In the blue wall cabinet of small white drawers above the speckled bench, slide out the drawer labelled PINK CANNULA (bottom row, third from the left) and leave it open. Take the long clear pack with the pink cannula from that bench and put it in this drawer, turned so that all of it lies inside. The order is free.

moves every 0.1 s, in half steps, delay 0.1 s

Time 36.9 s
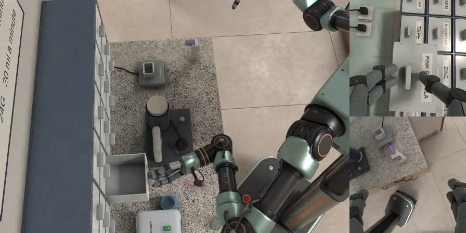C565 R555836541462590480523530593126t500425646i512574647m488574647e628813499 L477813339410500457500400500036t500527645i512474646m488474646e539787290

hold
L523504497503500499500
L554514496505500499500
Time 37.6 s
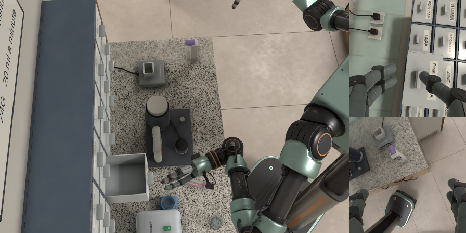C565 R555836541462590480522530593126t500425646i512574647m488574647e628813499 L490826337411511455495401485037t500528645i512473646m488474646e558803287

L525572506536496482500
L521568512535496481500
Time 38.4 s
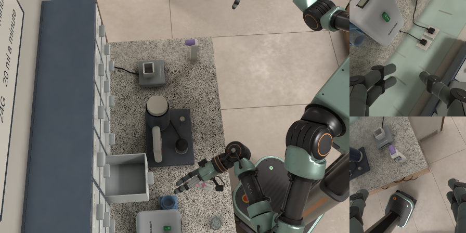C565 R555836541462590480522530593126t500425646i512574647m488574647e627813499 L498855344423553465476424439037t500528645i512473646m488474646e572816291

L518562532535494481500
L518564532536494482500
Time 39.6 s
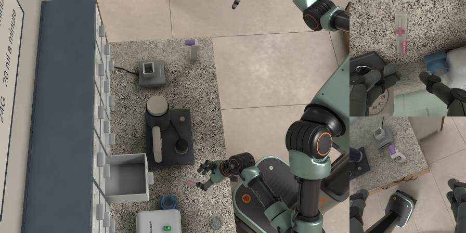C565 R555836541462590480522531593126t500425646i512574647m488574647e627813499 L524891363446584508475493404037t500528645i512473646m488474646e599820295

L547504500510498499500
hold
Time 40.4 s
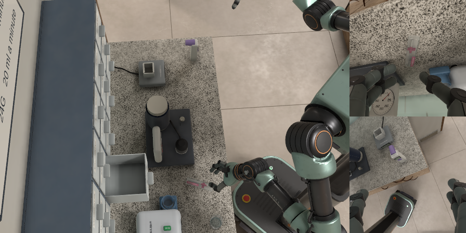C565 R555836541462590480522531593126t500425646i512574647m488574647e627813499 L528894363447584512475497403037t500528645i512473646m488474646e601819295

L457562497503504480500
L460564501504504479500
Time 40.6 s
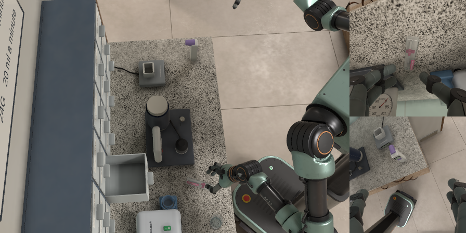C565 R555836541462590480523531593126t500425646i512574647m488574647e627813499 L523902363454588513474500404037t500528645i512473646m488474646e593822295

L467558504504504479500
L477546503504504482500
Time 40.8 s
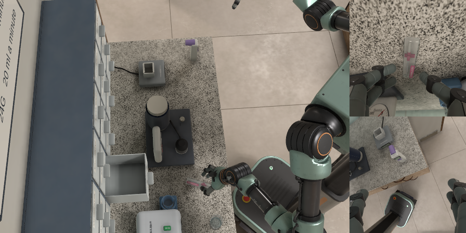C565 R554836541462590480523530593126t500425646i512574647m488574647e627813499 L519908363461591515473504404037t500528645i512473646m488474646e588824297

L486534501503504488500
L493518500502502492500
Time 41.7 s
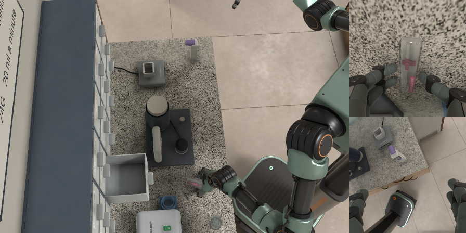C565 R555836541462590480523531593126t500425646i512574647m488574647e627813499 L517913364468593517471507404028t500523645i512477646m488478646e584826299

Lt500472486i500523491m500522491
Lt500477490i500520493m500519494
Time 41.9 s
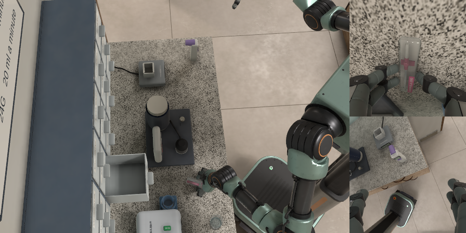C565 R555836541462590480523531593126t500425646i512574647m488574647e627813499 L517913364468593517471507404022t500518644i512479646m488481645e584826299

L505492499498500503500t500483493i500518494m500513496
L518466497497498512500t500481491i500520492m500515495
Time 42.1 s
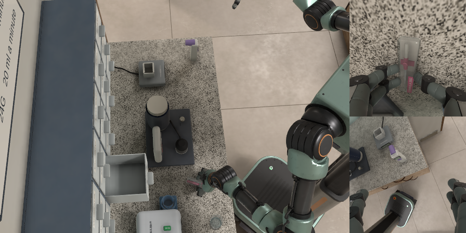C565 R555836541462590480523531593126t500425646i512574647m488574647e627813499 L517913363467593517471507404020t500517643i512479646m488482645e584826299

L531434495495494520500t500482493i500520493m500514495
L535408493493490526500t500485494i500518494m500512496
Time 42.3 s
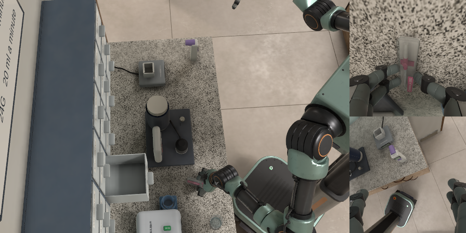C565 R554836541462590480523531593126t500425646i512574647m488574647e627813499 L520907363461591514472503404020t500517643i512479646m488482645e588823296

L521398496494488525500t500482493i500520493m500514495
L480404502495484516500t500479490i500522491m500516494
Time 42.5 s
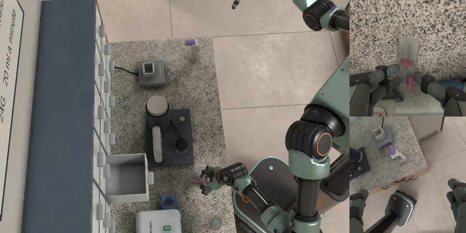C565 R555836541462590480522531593126t500425646i512574647m488574647e627813499 L522899362454588512475500403020t500518644i512479646m488482645e591820293

L442408507495480504500t500476488i500524490m500518493
L425410508496478500500
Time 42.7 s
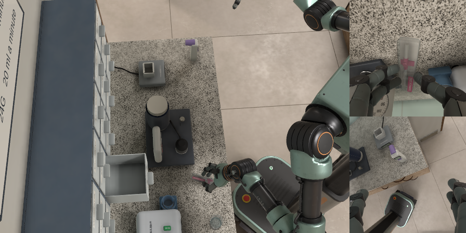C565 R556836541462590480522531593126t500425646i512574647m488574647e627813499 L517887363450586506483497402020t500518644i512479646m488483645e583818292

L430406507497478498500t500479491i500521492m500516494
L442400507496476500500t500485494i500517494m500512496
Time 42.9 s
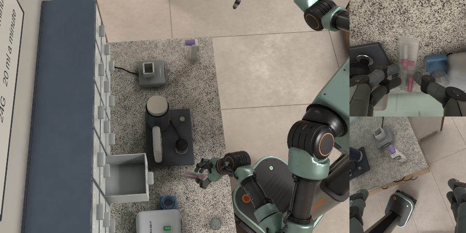C565 R555836541462590480523531592126t500425646i512574647m488574647e627813499 L511881364450587502488496401019t500517644i512479646m488482645e569814291

L453394504496476500500t500484493i500518493m500513495
L461390502496474500500
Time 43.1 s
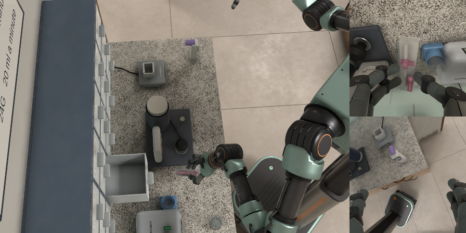C565 R554836541462590480522530593126t500425646i512574647m488574647e627813499 L505871364450587497497495400020t500518644i512479646m488483645e556808291

L465388500495474501500t500485494i500517494m500511496
L469390497496474500500t500484493i500518493m500512495
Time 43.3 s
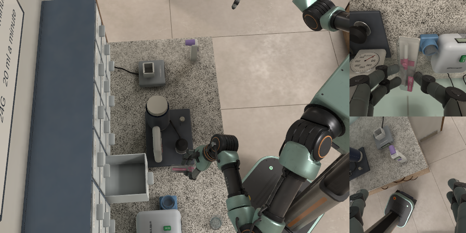C565 R555836541462590480523530593126t500425646i512574647m488574647e628813499 L501859365451587491506493400020t500518644i512479646m488483645e544801293

L473388495497474501500t500481492i500521492m500515494
L477386491497476501500t500478490i500523491m500517493
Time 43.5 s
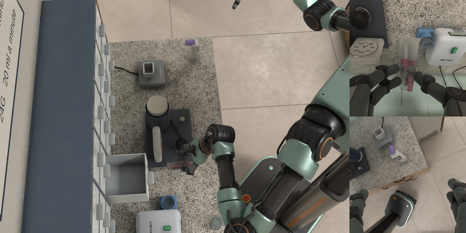C565 R555836541462590480523530593126t500425646i512574647m488574647e628813499 L497848364452586485515492402020t500518644i512479646m488483645e535790295

L484388488497476501500t500477489i500524490m500518493
L492386483497476501500t500476489i500525490m500519493e464378513
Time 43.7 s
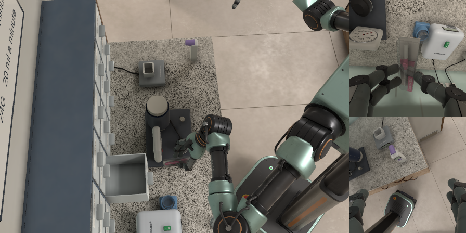C565 R555836541462590480523530593126t500425646i512574647m488574647e628813499 L495837364453586481523491403020t500517644i512479646m488483645e530780296

R505498499 L499390483500476500500e479394508
Re498494499 L503390480502476501500e493424503
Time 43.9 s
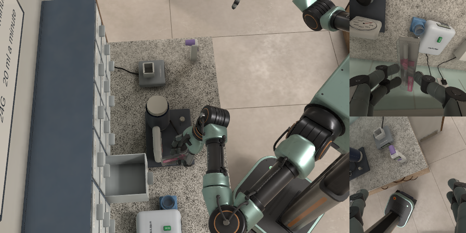C565 R555836541462590480523530593126t500425646i512574647m488574647e628813499 L494825362455586476532490406019t500517644i512479646m488483646e527767297

L505392477502478501500t500478490i500524490m500518492e502460497
L502390471502476501500
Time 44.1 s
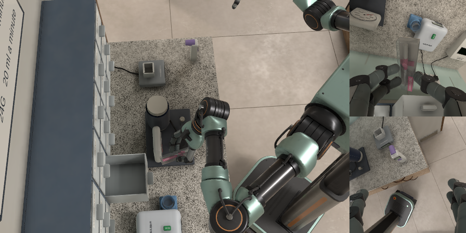C565 R555836541462590480523531593126t500425646i512574647m488574647e628813499 L494811360457586472541492409019t500517644i512479646m488483646e527763297

L493390465503476502500
L476396462506474501500t500479491i500523491m500517493
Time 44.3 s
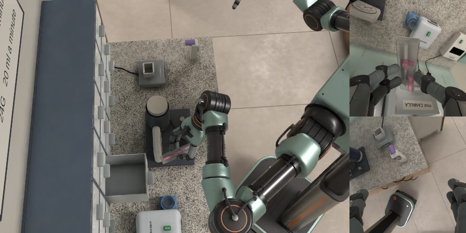C565 R555836541462590480522530593126t500425646i512574647m488574647e628813499 L493799357459586470549493413019t500517644i512479646m488483646e529756296

L458408461510474499500
L434428458511472497500t500481492i500522491m500515493
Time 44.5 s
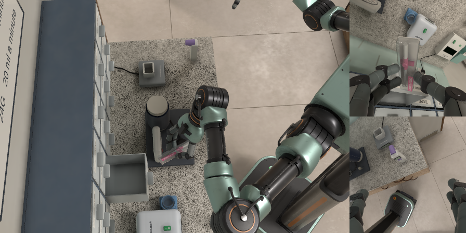C565 R555836541462590480523530593126t500425646i512574647m488574647e628813499 L490792355461587469555495417019t500517644i512479646m488483646e532748295

L415448455514474497500t500487496i500517494m500511496
L406474455514476497500m500510496
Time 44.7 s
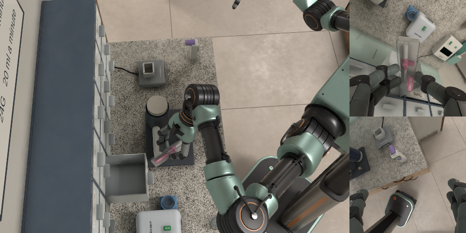C565 R555836541462590480522531593126t500425646i512574647m488574647e628813499 L481784349467589469565498424020t500518644i512479646m488483646e535742296

L407492457515480498500t500484494i500518493m500512495
L421504461513484498500t500481492i500519493m500513495
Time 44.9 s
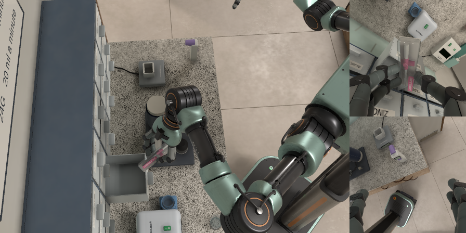C565 R555836541462590480523531593126t500425646i512574647m488574647e628813499 L473783346470591471569501428020t500519645i512480646m488483646e534740297

L443508470510488499500t500479491i500520492m500514494
L473506483t500480491
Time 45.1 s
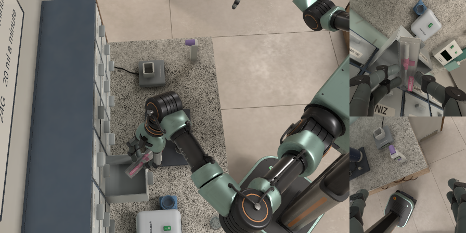C565 R554836541462590480523530593126t500425646i512574647m488574647e628813499 L465784343472592474573503432020t500518645i512480646m488483646e534739298

Lt500482493i500518493m500512495
Lt500488496i500514495m500508497
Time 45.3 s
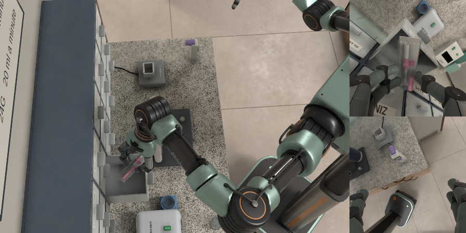C565 R554836541462590480522530593126t500425646i512574647m488574647e628813499 L462785341473593475575504433020t500518645i512480646m488483646e533739298

hold
hold
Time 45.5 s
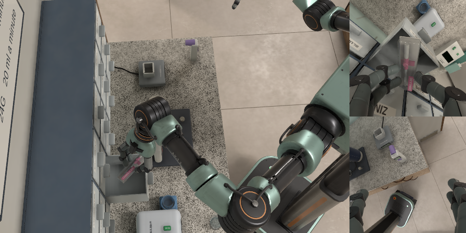C565 R555836541462590480523530593126t500425646i512574647m488574647e628813499 L463784341472593475574504433020t500519645i512480646m488483646e533739298

L504500498
L498508496
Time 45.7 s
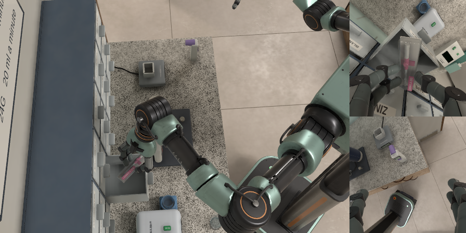C565 R555836541462590480523530593126t500425646i512574647m488574647e628813499 L463785341472593475574504433020t500519645i512480646m488483646e533739298

L486522492501500498500
L478536489
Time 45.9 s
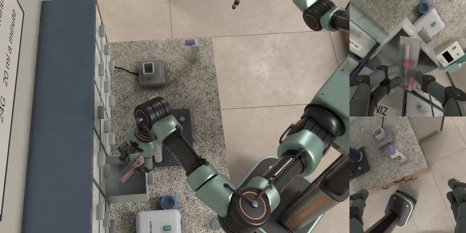C565 R555836541462590480523530593126t500425646i512574647m488574647e628813499 L462786341472593475574504433020t500519645i512480646m488483646e533740298

L475544487502500497500
L478548486504500498500
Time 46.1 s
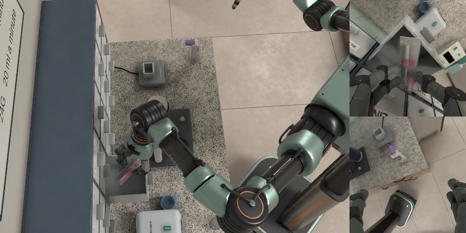C565 R555836541462590480523530593126t500425646i512574647m488574647e628813499 L458791340474593475574503433020t500519645i512480646m488483646e531742299

L481550489504500498500
L485552491504498498500
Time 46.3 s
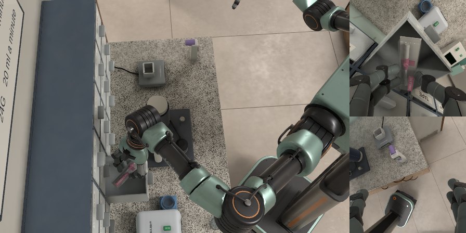C565 R555836541462590480523530593126t500425646i512574647m488574647e628813499 L456796339475594477575503434020t500519645i512480646m488483646e530746299

L489552491504498498500
L494552491504498498500
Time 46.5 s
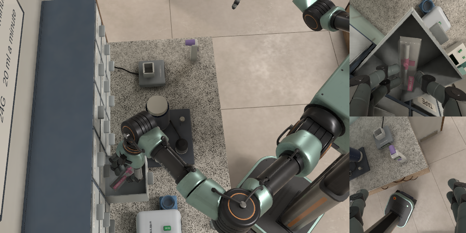C565 R555836541462590480522530593126t500425646i512574647m488574647e628813499 L454802338476595478575503434020t500519645i512480646m488483646e529748299

L495554492504500498500
L495548492504498498500
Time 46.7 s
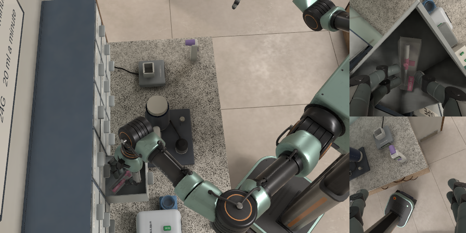C565 R555836541462590480523530593126t500425646i512574647m488574647e628813499 L453807337477595478576503435020t500519645i512480646m488483646e528751299

L499540495504498498500
L502526497
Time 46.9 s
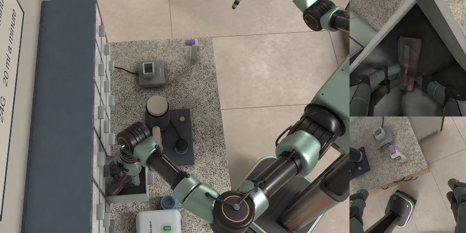C565 R555836541462590480523530593126t500425646i512574647m488574647e628813499 L452813337479596480576503435020t500519645i512480646m488483646e527752299

hold
L507502497t500485494i500515494m500509497
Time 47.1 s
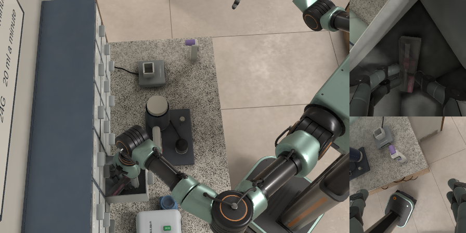C565 R555836541462590480523530593126t500425646i512574647m488574647e628813499 L452814337479596480576503435021t500519645i512480646m488483645e527753299

Lt500482492i500517493m500511496
Lt500480491i500519492m500513496
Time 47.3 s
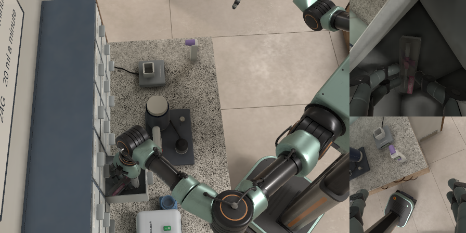C565 R555836541462590480523530593126t500425646i512574647m488574647e628813499 L452814337478596480576504435020t500519645i512480646m488483645e527753299

L504500498501500498500t500489496i500511496m500507498
Lt500499500i500501500m500501500
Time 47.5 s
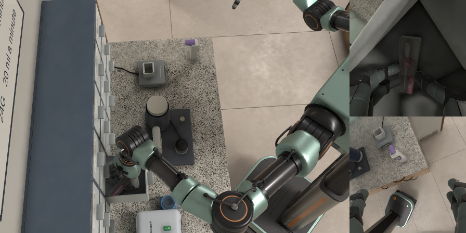C565 R555836541462590480523530593126t500425646i512574647m488574647e628813499 L452815337478596480576504435020t500519645i512480646m488483645e527753299

Lt500502500i500499500m500499500
Lt500503500i500497500m500497500
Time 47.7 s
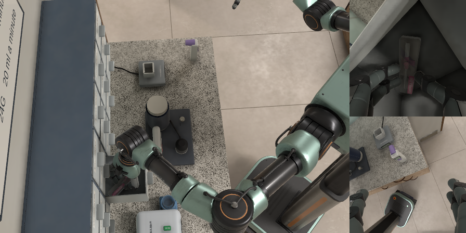C565 R555836541462590480523530593126t500425646i512574647m488574647e628813499 L452814337479596480576503435023t500520645i512478647m488483645e527752299

Lt500504500i500496500m500495501
L507498497m500495501
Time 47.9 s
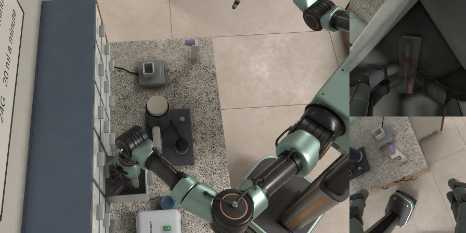C565 R555836541462590480523530593126t500425646i512574647m488574647e628813499 L451815337479596480576503435026t500522645i512477647m488482645e527752299

L507498497m500495501
hold
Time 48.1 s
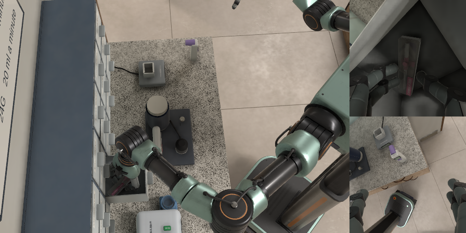C565 R555836541462590480523530593126t500425646i512574647m488574647e628813499 L451815337479596480576503435030t500524645i512475647m488479645e527752299

L508490498m500497500
L510470499499502502500i500500499
